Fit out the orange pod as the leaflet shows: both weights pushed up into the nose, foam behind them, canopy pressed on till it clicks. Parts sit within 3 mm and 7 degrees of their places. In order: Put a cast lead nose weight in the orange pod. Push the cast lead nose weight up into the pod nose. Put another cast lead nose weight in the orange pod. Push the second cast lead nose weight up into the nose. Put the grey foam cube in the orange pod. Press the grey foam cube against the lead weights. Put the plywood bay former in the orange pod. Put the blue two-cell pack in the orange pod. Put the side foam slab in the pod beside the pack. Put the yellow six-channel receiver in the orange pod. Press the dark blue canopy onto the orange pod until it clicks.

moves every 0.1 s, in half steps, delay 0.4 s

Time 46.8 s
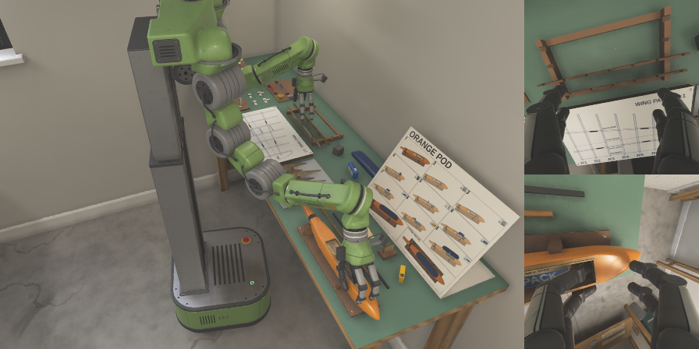C541 R555732403509590458533458416051t518466647i518533646m482533646r482468646e496702479 L536725615500600500514500401126t518574647i518426647m482426647r482574647e464688607

R532474608515470516500
R543488625519462517500
R544490629519460517500e513464534 Le500502500
R540490632518460515500
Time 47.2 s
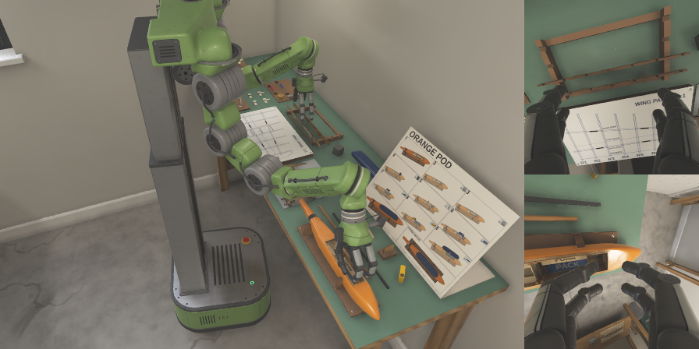C541 R554722413509591460538460416028t519476645i518521644m482520644r482480644e496700482 L536725615500600500514500401126t518574647i518426647m482426647r482574647e464688607

R536490632516458514500
R530496633514456512500
R524496634509454509500
R518500637507454507500
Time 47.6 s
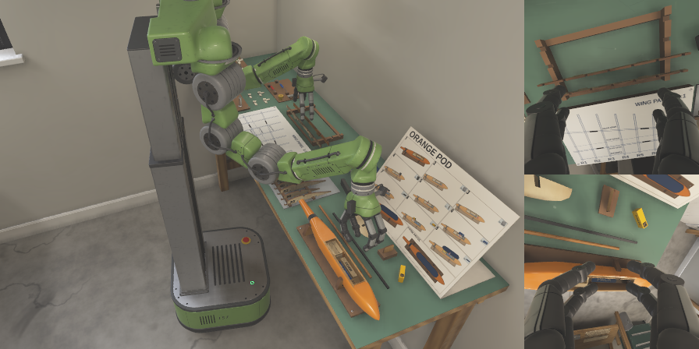C541 R563720438506596473563475426045t518469647i518530646m482530646r482470646e498694488 L536725615500600500513500401126t518574647i518426647m482426647r482574647e464689607

R514502637503452508500
R514502635503452508500
R512502636503452508500
R512500638503452508500
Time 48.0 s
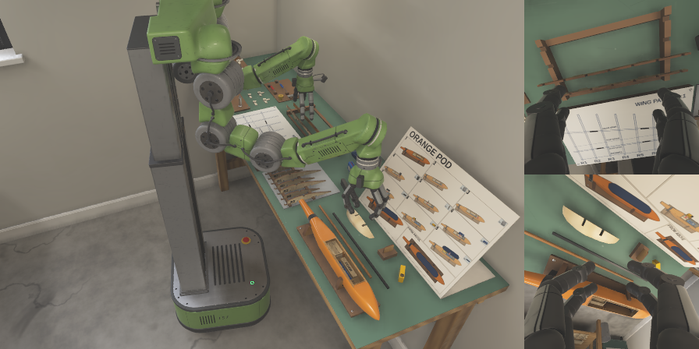C541 R569719466506598482584485448045t518469647i518530646m482530646r482470646e499690496 L536725615500600500514500401126t518574647i518426647m482426647r482574647e464689607

R512502636501454506500
R514502635501454506500
R512502636503452506500
R506504635501450504500
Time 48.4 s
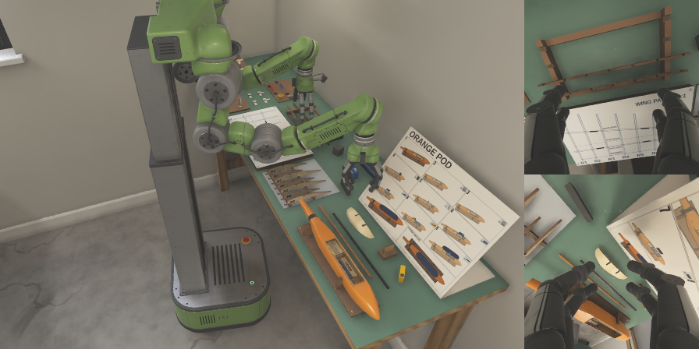C541 R572719494506599485597491479045t518469647i518530646m482530646r482470646e498689505 L536725615500600500514500401126t518574647i518426647m482426647r482574647e464689607

R498510634498450502500
R490516633496450501500
R483520632496450501500
R479524631494450501500
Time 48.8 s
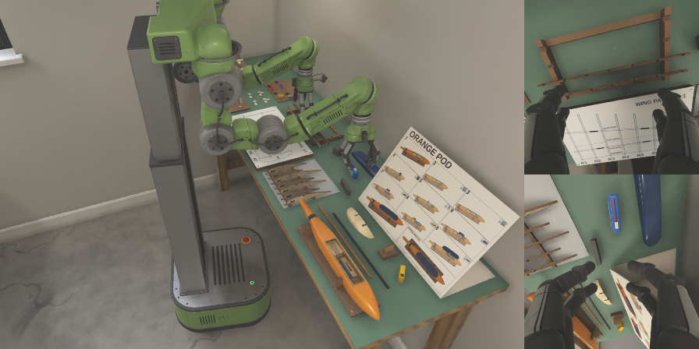C541 R575720522506599487599496513045t518469647i518530646m482530646r482470646e501687514 L536725615500600500514500401126t518574647i518426647m482426647r482574647e464689607

R478528621494452499500
R481538590494464499500
R488546556498478498500
R494534525500490500500
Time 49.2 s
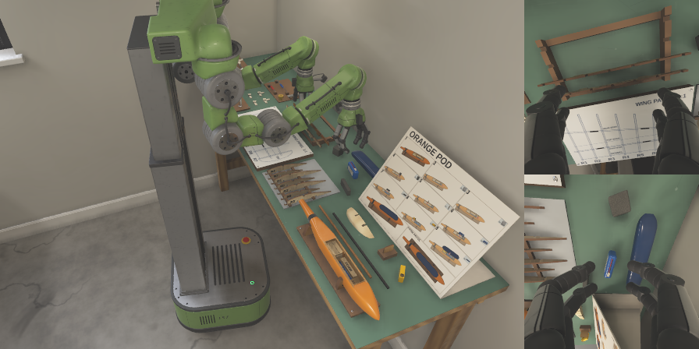C541 R573724550510598486588498547045t518469647i518531646m482530646r482470646e502688525 L536725615500600500514500401126t518574647i518426647m482426647r482574647e464689607

hold
hold
hold
hold
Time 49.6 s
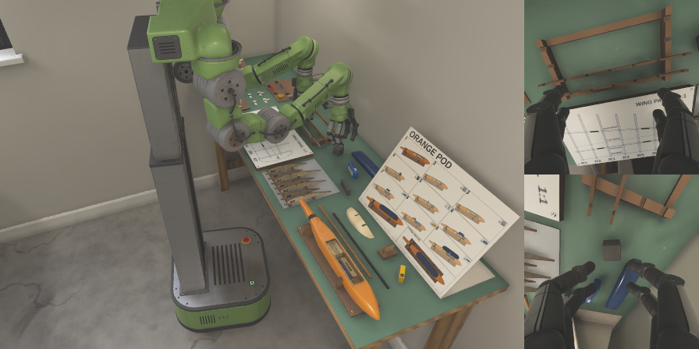C541 R570732568514598484575501566045t518469647i518531646m482530646r482470646e502692534 L536725615500600500514500401126t518574647i518426647m482426647r482574647e464689607

hold
hold
R499498496
hold
hold
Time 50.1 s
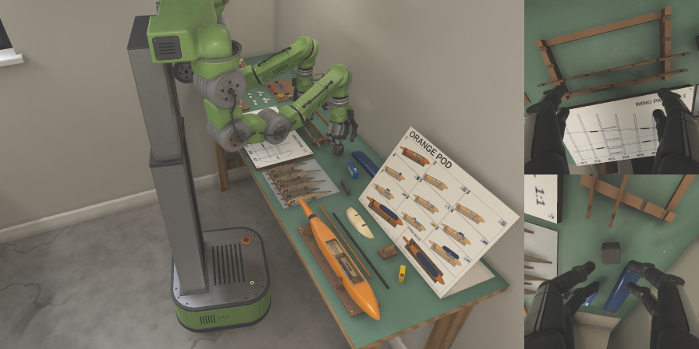C541 R570733568514598484575500567045t518469647i518531646m482530646r482470646e502693534 L536725615500600500514500401126t518574647i518426647m482426647r482574647e464689607

hold
R497520496
R499538496
R499542496
R500532498
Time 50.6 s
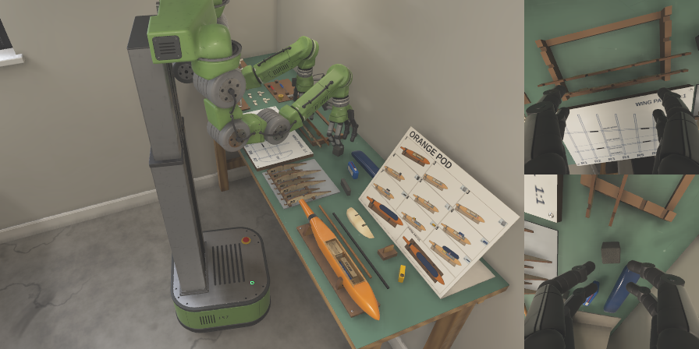C541 R571733567514598484575500567045t518469647i518531646m482530646r482470646e502693534 L536725615500600500514500401126t518574647i518426647m482426647r482574647e464689607

R498518498
hold
hold
R500498498500500498500t500503500i500497500m500497500r500502500
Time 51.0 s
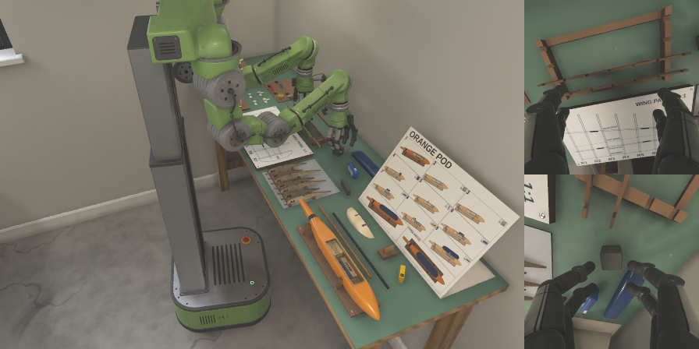C541 R571739567513598484575501567045t518469647i518531646m482530646r482470646e501696533 L536725615500600500514500401126t518574647i518426647m482426647r482574647e464689607

Rt500509500i500492500m500492500r500508500
Rt500502500i500498500m500498500r500502500
Rt500505499i500492499m500492499r500508499
Rt500504500i500496500m500497500r500503500
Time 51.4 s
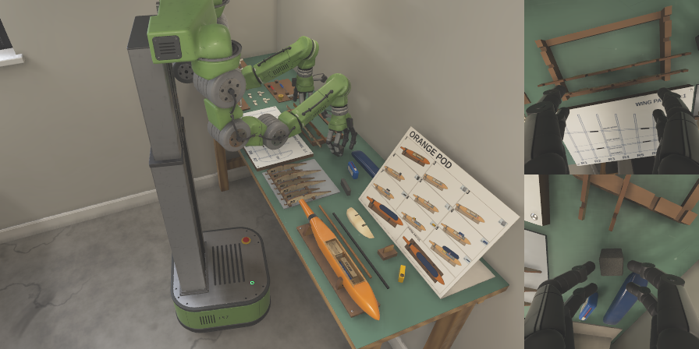C541 R571741567513598484575500567045t518469647i518531646m482530646r482470646e501697533 L536725615500600500514500401126t518574647i518426647m482426647r482574647e464689607

Rt500505500i500496500m500496500r500504500
Rt499500500i500500501m500501500r500500501
Rt500503499i500494498m500496499r500504499
Rt500506497i500488496m500491497r500509497
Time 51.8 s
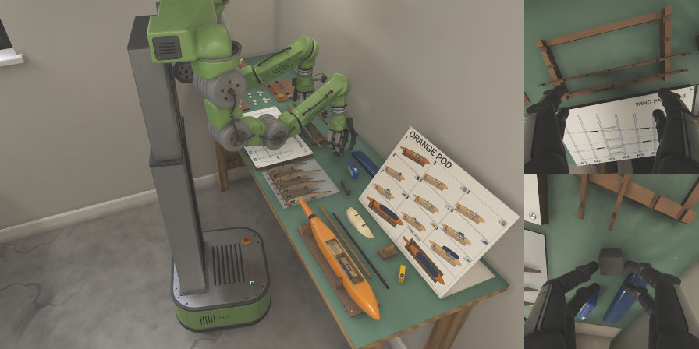C541 R571741567514598484575500566035t518475647i518525646m482525646r482474646e501697533 L536725615500600500514500401126t518574647i518426647m482426647r482574647e464689607

Rt500509497i500486495m500488496r500512496
Ri500488496
Rt500510498i500487497m500494499r500506499
hold
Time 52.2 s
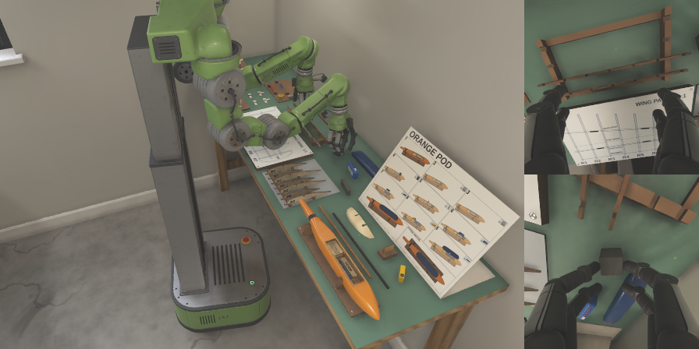C541 R571741567514598484575500567030t518477647i518523647m482522646r482478646e501697533 L536725615500600500514500401126t518574647i518426647m482426647r482574647e464689607

Rm500497500
Rt500507498i500489497m500500501r500499501
R498494500t500504499i500494499m500505502r500495502
R498468500t500503499i500496499m500507502r500493502
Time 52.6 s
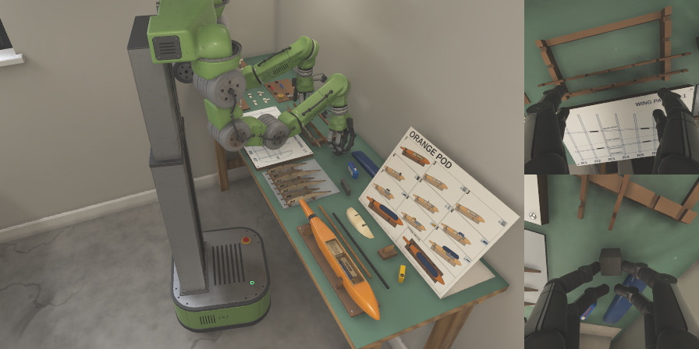C541 R571741567514598484575500567025t518479646i518520646m482510642r482489643e501697533 L536725615500600500514500401126t518574647i518426647m482426647r482574647e464689607

R497442492502500500500t500502499i500497499m500507502r500493502
R495438454507502505500t500501499i500498499m500505501r500495501
R490452408512506510500i500498499m500504501r500496501
R490470376516510514500m500502500r500498500
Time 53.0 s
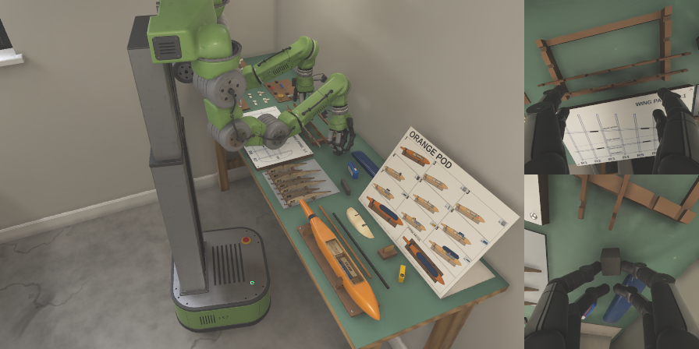C541 R571740567514598484575500566023t518480646i518520646m482511644r482488644e501697533 L536725615500600500514500401126t518574647i518426647m482426647r482574647e464689607

R489482362516510514500t500505499i499493498m500496499r500504499
R489488356514510512500t500509497i499488496m500491497r500510497
R487490358510510511500i499487496m500491497
R487490360505510507500t500509497i499487496m500493498
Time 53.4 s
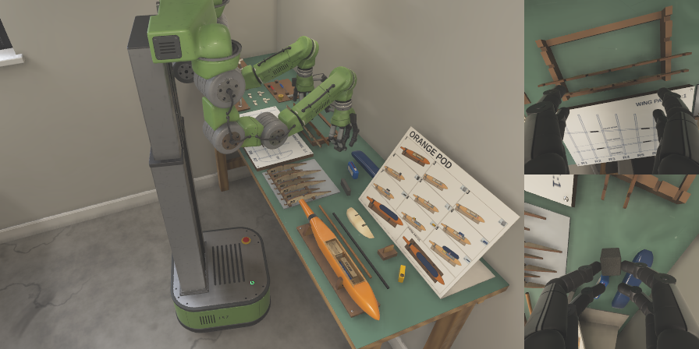C541 R570729555510599490576499565025t518479646i518520646m482517645r482482646e500693528 L536725615500600500514500401126t518574647i518426647m482426647r482574647e464689607

R487490360503512506500t500507498i499490497m500499500r500501500
R485490361500512502500t500505499i499493498m500503502r500496502
R485488361498510500500t500503499i499495498m500506502r500494502
R485488359498510500500t500503500i499496499m500506502r500494502
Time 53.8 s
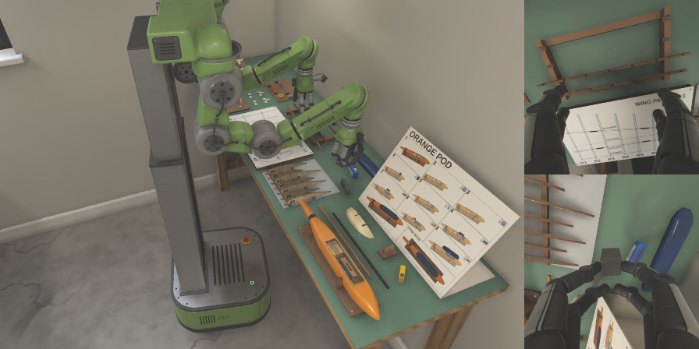C541 R567727527502600499581499559023t518480646i518519646m482509643r482490643e496692515 L536725615500600500514500401126t518574647i518426647m482426647r482574647e464689607

R487490358498510502500t500502499i499497499m500505501r500495501
R487490360498510500500t500502500i499498500m500504501r500496501
R487488360496510501500i499498500m500503501
R485488361494510499500i499498500
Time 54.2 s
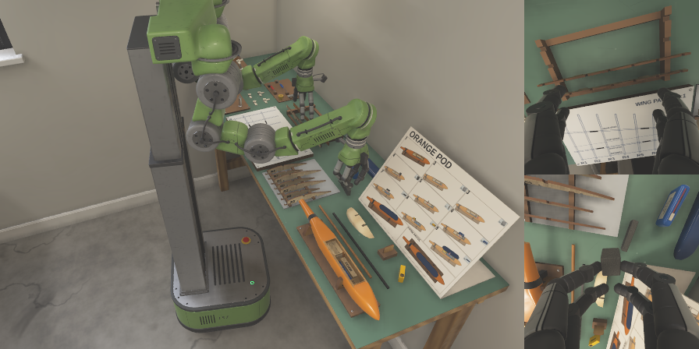C541 R565724498501600501585499553023t518480646i518519646m482512644r482487645e492689506 L536725615500600500514500401126t518574647i518426647m482426647r482574647e464689607

R485488361490510498500i499497499
R486490363485512496500t500502499i499497499r500499500
R486488363481512495500i499497499m500501500
R484488365479510493500t500501499i499497499
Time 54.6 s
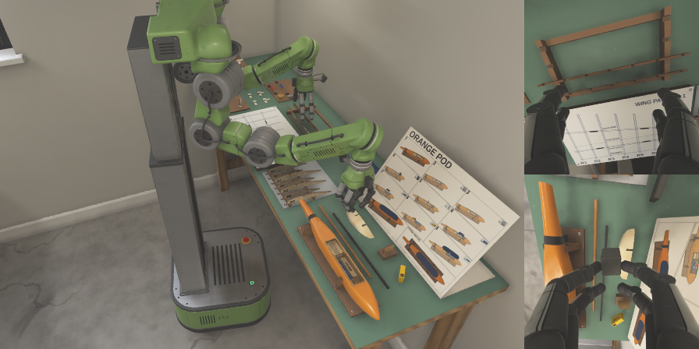C541 R563722469500600500589500546025t518480647i518521647m482516645r482482646e494686497 L536725615500600500514500401126t518574647i518426647m482426647r482574647e464689607

R485490371478508491500i499497499
R487498383483506492500t500504499i499494498m500498499r500502499
R489504397487504496500t500508498i499490497m500493498r500507498
R491510412t500510497i499486496m500490497r500510497
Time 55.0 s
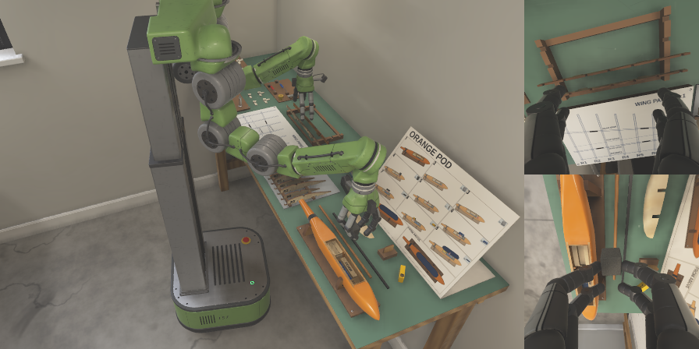C541 R560720440503599490592501539026t518479647i518521647m482517646r482482646e498686487 L536725615500600500514500401126t518574647i518426647m482426647r482574647e464689607

R493510428496502499500i499486495
R496506458t500507498i499490497m500498500r500502500
R496502486498500498500t500505499i499493498m500503502r500497502
Rt500504499i499495499m500505502r500494502
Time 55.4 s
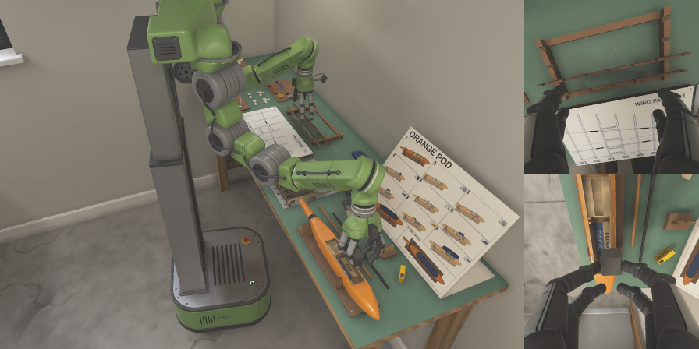C541 R558720417506598481593501536024t518480646i518520646m482514645r482485644e500687477 L536725615500600500514500401126t518574647i518426647m482426647r482574647e464689607

Rt500503499i499496499m500506501r500494501
Rt500502499i499497499m500505501r500495501
Ri499497499
Ri499498499m500503501r500498501
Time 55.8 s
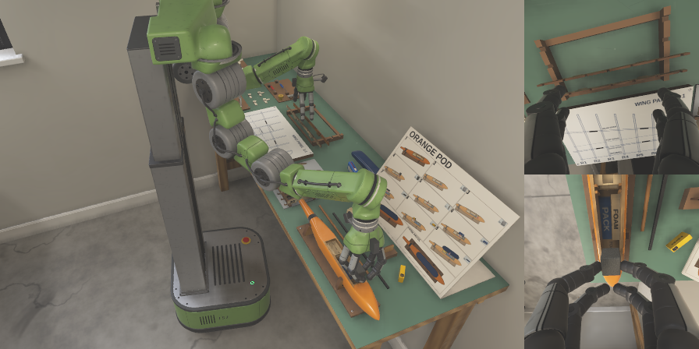C541 R557722409506598480594501535023t518480647i518519646m482510644r482488644e501687472 L536725615500600500514500401126t518574647i518426647m482426647r482574647e464689607

R498498502t500502500i499498500r500498501
R499498504i499498500
Ri499497499
Ri499497499m500501500r500499500
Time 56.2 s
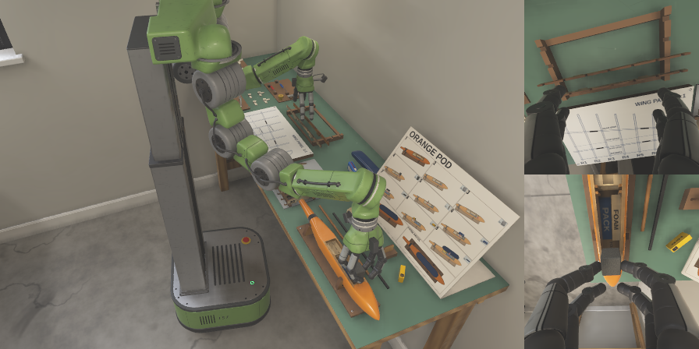C541 R557722409507598480594501535024t518480647i518520647m482516645r482483645e501687472 L536725615500600500514500401126t518574647i518426647m482426647r482574647e464689607

Rt500501499i499497499
R496500501
R496506501500500498500
R496510501501500496500t500503500i499496499m500499500r500501500
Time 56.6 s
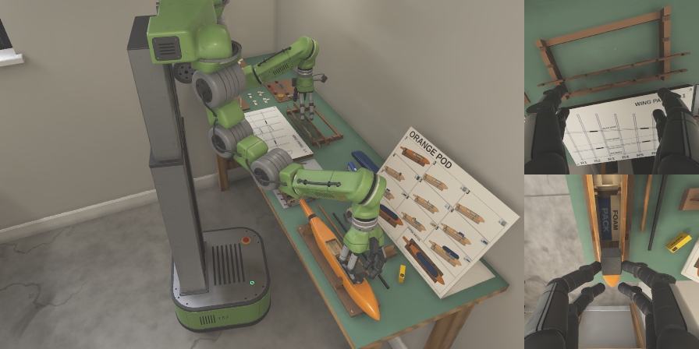C541 R558722409507598480594501535026t518479647i518521647m482517646r482482646e501687473 L536725615500600500514500401126t518574647i518426647m482426647r482574647e464689607

R496510501t500507498i499491497m500494498r500506498
R496508501t500508498i499490497m500493498r500507498
R498508502t500506498i499492498m500496499r500504499
R498508502t500504499i499494498m500501500r500499500
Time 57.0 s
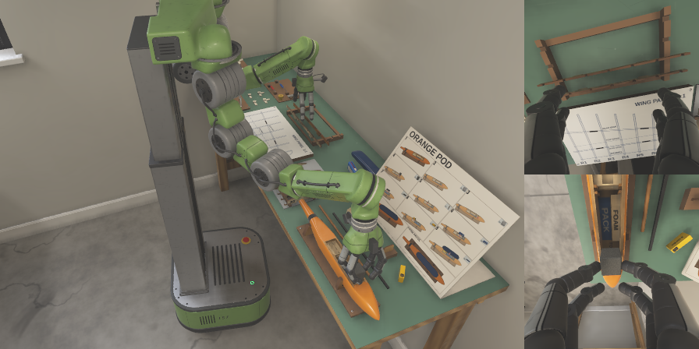C541 R557723409508598480594500535026t518479647i518521647m482518646r482481646e501688473 L536725615500600500514500401126t518574647i518426647m482426647r482574647e464689607

R498508502t500503499i499495499m500503501r500497501
R498508502t500502499i499496499m500504501r500496501
R498508502i499497499
R498508502i499497499m500502501r500497501
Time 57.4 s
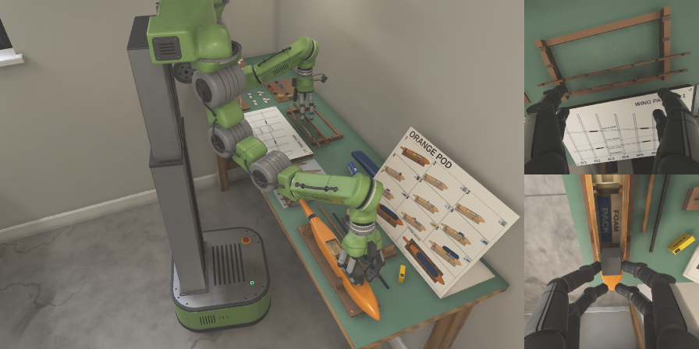C541 R557725409508598480594499535024t518480647i518520647m482512644r482487645e500689473 L536725615500600500514500401126t518574647i518426647m482426647r482574647e464689607

R498508502t500502500i499497500m500502501
R498508502i499496499m500501500r500499500
R498508502i499496499
R496506501i499496499
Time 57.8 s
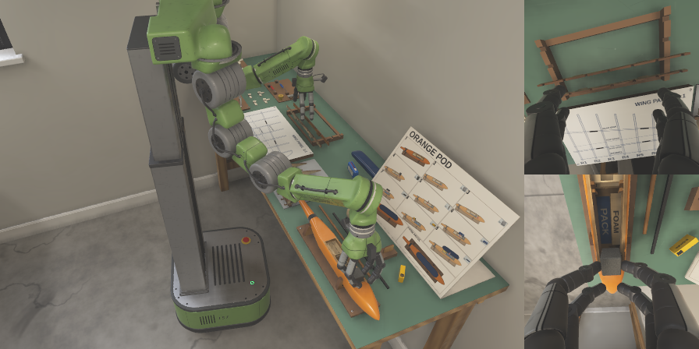C541 R557727409508598480594499535025t518479647i518521647m482516645r482483646e500690473 L536725615500600500514500401126t518574647i518426647m482426647r482574647e464689607

Ri499497499
Ri499497499
Ri499497499r500499500
R498500502i499497499m500501500
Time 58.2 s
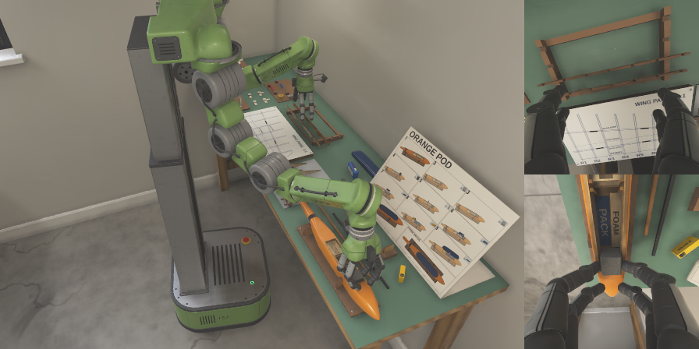C541 R557729409508598480594499535026t518479647i518521647m482517646r482482646e500691473 L536725615500600500514500401126t518574647i518426647m482426647r482574647e464689607

Rt500501499i500499499
Rt500501500i500500501m500499500r500501500
Rt500499500i500501500m500501500r500499500
Rt500498500i500502500m500502500
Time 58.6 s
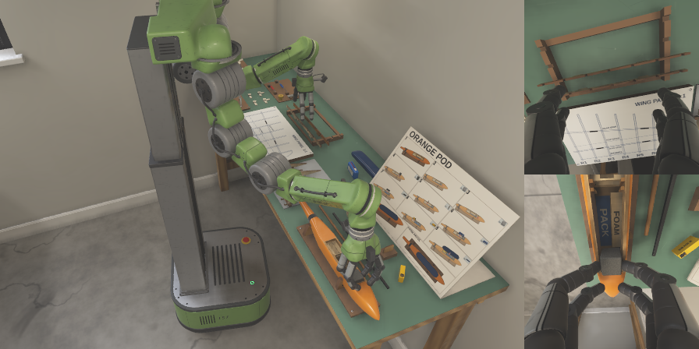C541 R557729409509598480594499535026t518479647i518521647m482517646r482481646e500691473 L536725615500600500514500401126t518574647i518426647m482426647r482574647e464689607

Rt500498500i500503500m500503500r500497500
Rt500497500i500504501m500503500r500497500
Rt500496500i500507501m500506501r500495501
Ri500508501m500506501r500495501
Rt500499499i500505500
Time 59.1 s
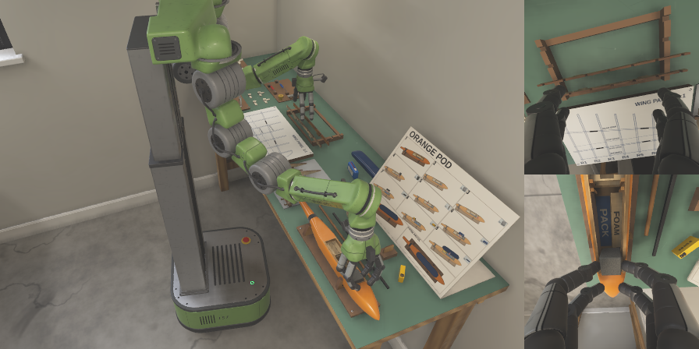C541 R557729409508598480594499535028t518477647i518522646m482518646r482481646e500691473 L536725615500600500514500401126t518574647i518426647m482426647r482574647e464689607

Ri500500499
Ri500498500
Rm500501500r500499500
hold
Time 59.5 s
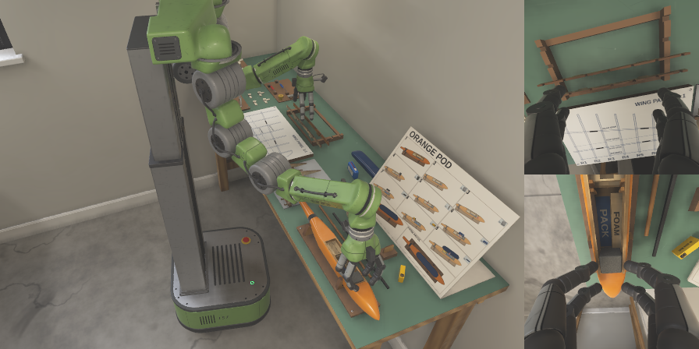C541 R557730409508598480594499535038t518473647i518527647m482524646r482476646e500691473 L536725615500600500514500401126t518574647i518426647m482426647r482574647e464689607

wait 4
R496496501
hold
hold
R498498502
R498496502
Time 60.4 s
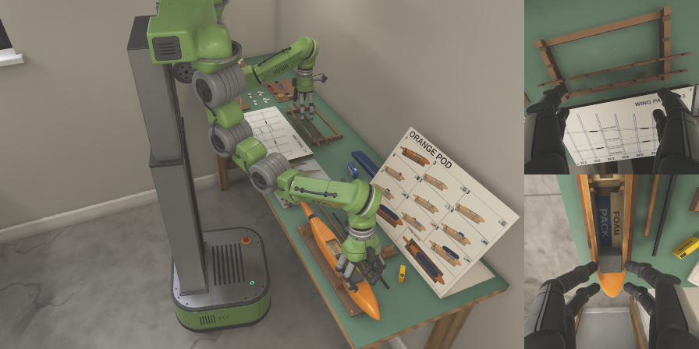C541 R557730409508598480594499535037t518473646i518527647m482526647r482474647e500691473 L536725615500600500514500401126t518574647i518426647m482426647r482574647e464689607

R490484500
R479474495
R469482493
R464496491
R475504494
hold
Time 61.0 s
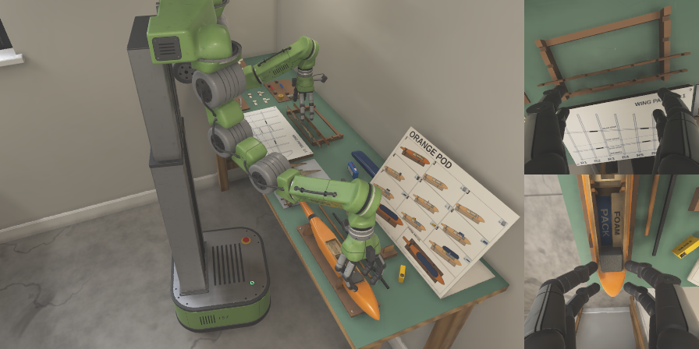C541 R557728409508598480594499535037t518473646i518527647m482526647r482474647e499691473 L536725615500600500514500401126t518574647i518426647m482426647r482574647e464689607

hold
R498498502
hold
R496500503
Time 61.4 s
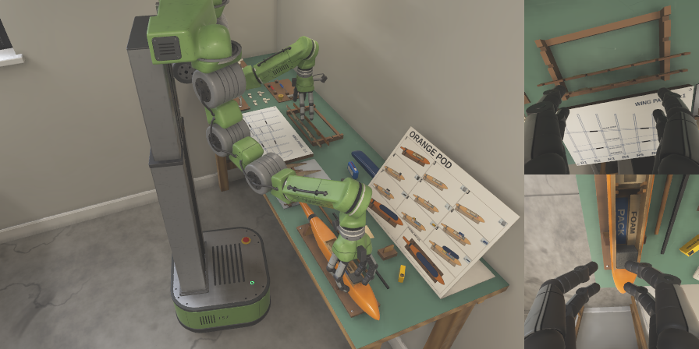C541 R551727407509598480594499535037t518473646i518527647m482526647r482474647e496691473 L536725615500600500514500401126t518574647i518426647m482426647r482574647e464689607

R496504503
R498506502
R498506502
hold
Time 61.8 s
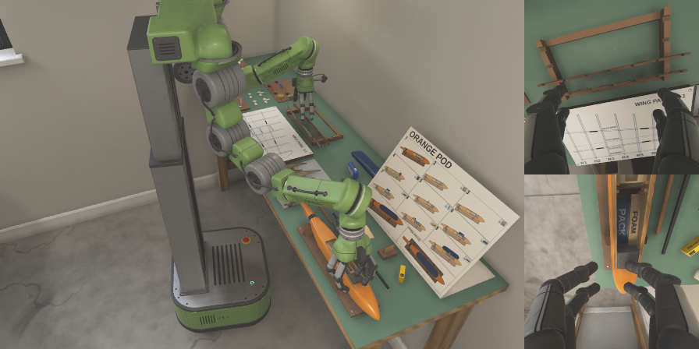C541 R551727407508598480594499535037t518473646i518527647m482526647r482474647e496691473 L536725615500600500514500401126t518574647i518426647m482426647r482574647e464689607

hold
hold
hold
hold
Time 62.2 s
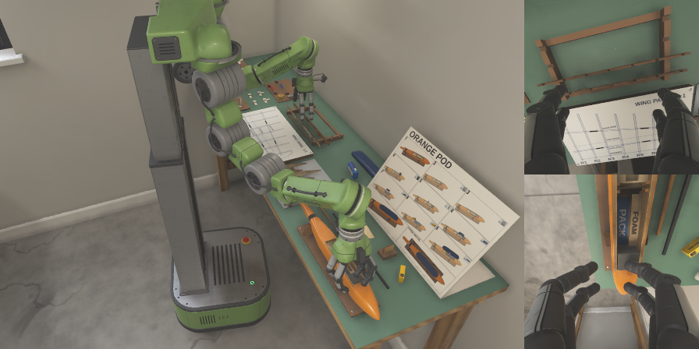C541 R551728407509598480594499535037t518473646i518526646m482526647r482474647e496692473 L536725615500600500514500401126t518574647i518426647m482426647r482574647e464689607

R507478509500490502500t500502500i500498500m500498500r500502500
R520458523501476506500t500507500i500495500m500495500r500505500
R548464547502448512500t500509500r500505500
R571488572504422516500t500504500i500495500m500495500r500505500
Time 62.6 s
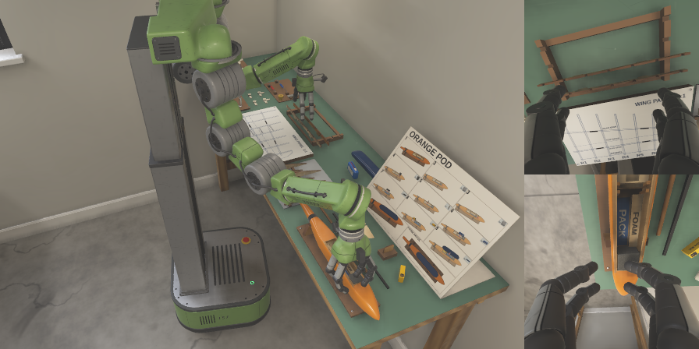C541 R551728407509598480594499535037t518473646i518526646m482526647r482474647e496692474 L536725615500600500514500401126t518574647i518426647m482426647r482574647e464689607

R583502585505408518500t500504500i500495500m500495500r500505500
R584506587507406517500t500501500i500499500m500499500r500502500
R584504587508404515500t500505499i500494498m500494498r500506498
R584504587510404511500t500501500i500498500m500498500r500502500
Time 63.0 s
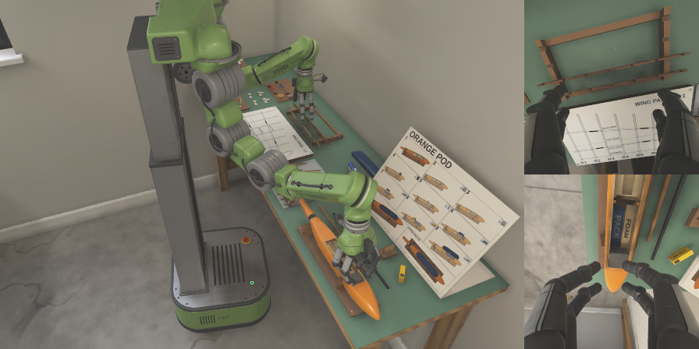C541 R556723412508598483585502552027t518479646i518522646m482522647r482477647e499688474 L536725615500600500514500401126t518574647i518426647m482426647r482574647e464689607

R581506585509406509500t500502499i500496499m500496499r500504499
R577510580509410507500t500499501i500501501m500500501r500500501
R558524562509432505500i500501501
R536536541506456501500i500501501m500501501
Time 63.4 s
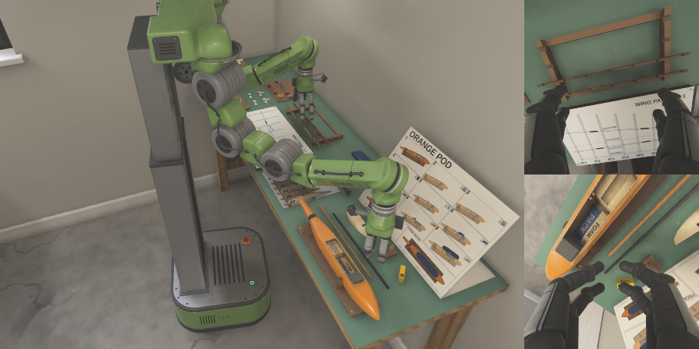C541 R574724430503600491533507594019t518483646i518518646m482518646r482482646e510681477 L536725615500600500514500401126t518574647i518426647m482426647r482574647e464689607

R515528518502478498500
R503508506
R496498501500500498500
hold
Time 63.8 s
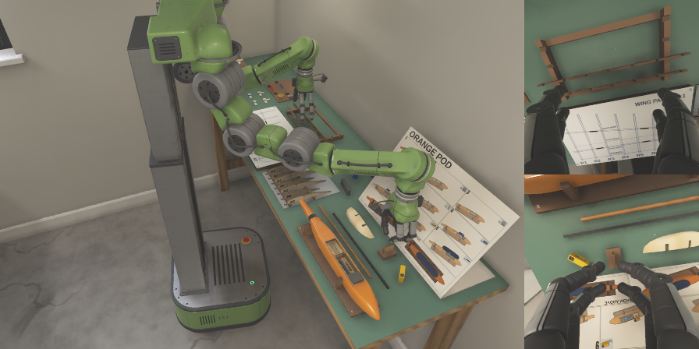C541 R589728446500600499473501596017t518484647i518517646m482516646r482484646e521675480 L536725615500600500514500401126t518574647i518426647m482426647r482574647e464689607

R498502500
R496520499e500504498
R493538497e498510498
R493542497
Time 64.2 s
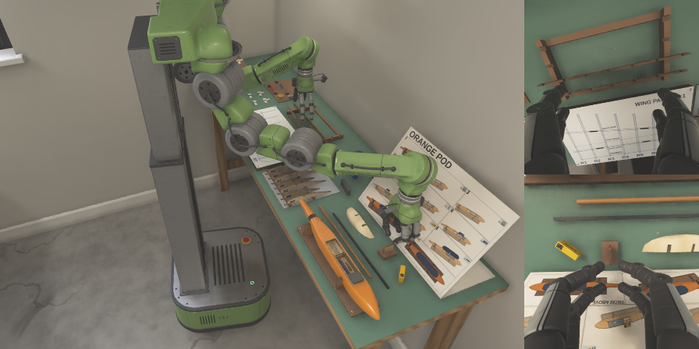C541 R592731448500600500463500593018t518483647i518517647m482517647r482483647e522676481 L536725615500600500514500401126t518574647i518426647m482426647r482574647e464689607

R496532499
R496518501
hold
hold
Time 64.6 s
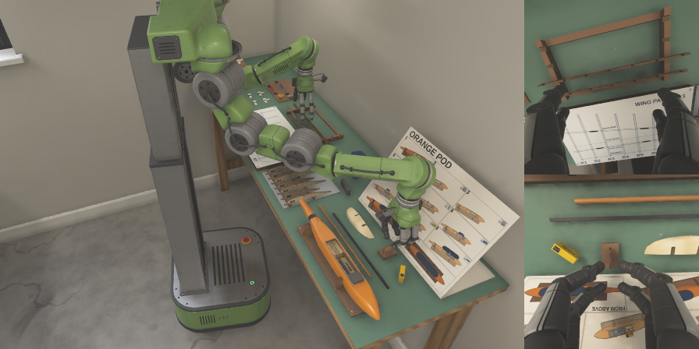C541 R591736448500600500464500593018t518483647i518517647m482517647r482483647e521677481 L536725615500600500514500401126t518574647i518426647m482426647r482574647e464688607

hold
R498498502t500506500i500495500m500495500r500505500
hold
Rt500506500i500495500m500495500r500505500
